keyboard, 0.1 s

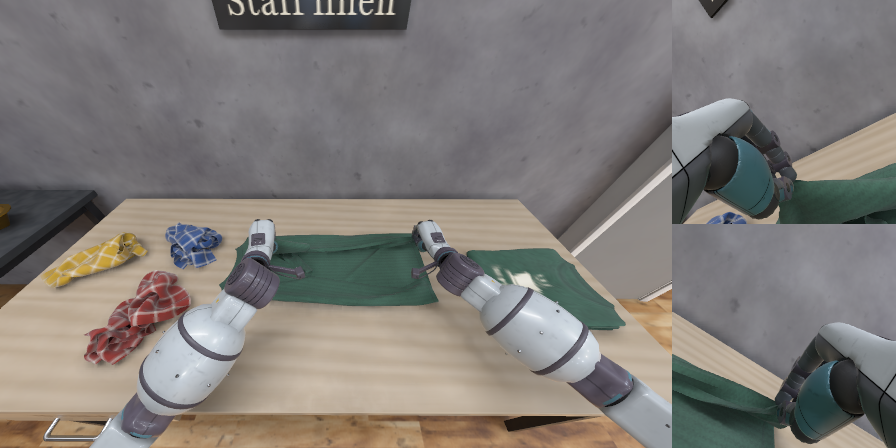R 289 589 551, 0 81 59, 0 -59 81, 0, tips 19 56 150, 26 69 154, 5 67 153. L -208 521 481, -15 81 57, 20 59 -78, 0, tips 22 -56 150, 31 -68 153, 6 -66 153. Base. Head 0 43. Camera 1451, 0 68 73, 100 0 0

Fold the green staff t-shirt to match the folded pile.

R> f3 s2 i1 L> f9 s6 i1 q1
